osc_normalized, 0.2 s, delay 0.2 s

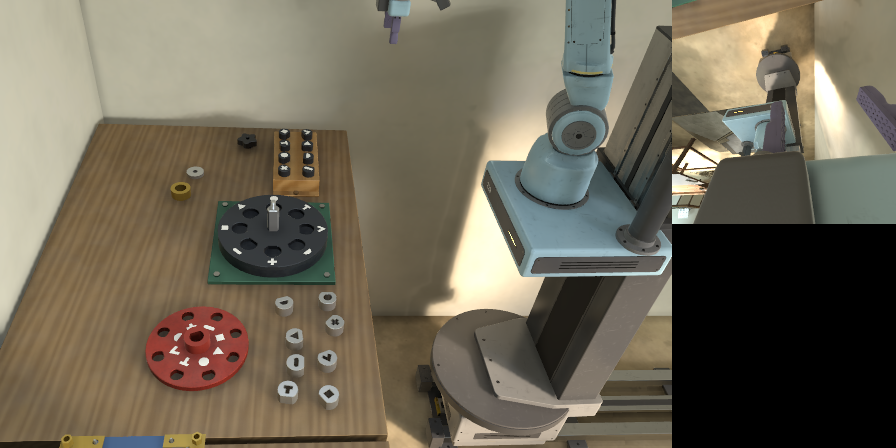R 441 -157 347, 0 0 -100, 0 -100 0, 72. Camera 708 1063 880, -11 -75 -65, -99 9 7

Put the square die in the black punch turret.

[0.036, 0.176, 0.000, 0.000, 0.000, 0.098, -1.00]
